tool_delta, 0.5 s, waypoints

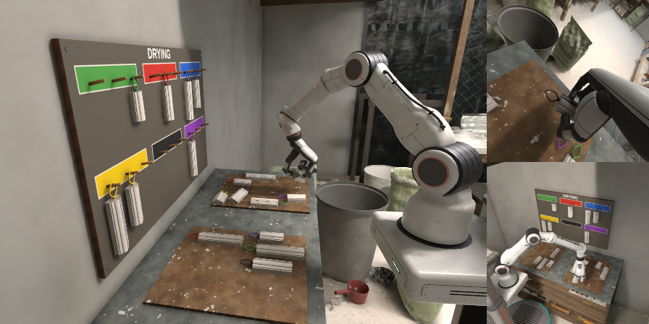R 238 516 1282, -27 96 1, 96 27 9, 25, tips 23 34 155, 24 98 156, 9 64 89, -14 62 79, -32 59 72. Base. Camera 1382, 0 32 95, 100 1 0

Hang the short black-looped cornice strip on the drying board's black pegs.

R452382455547522459485t501509497i501492497m500500500r500500500l501500501
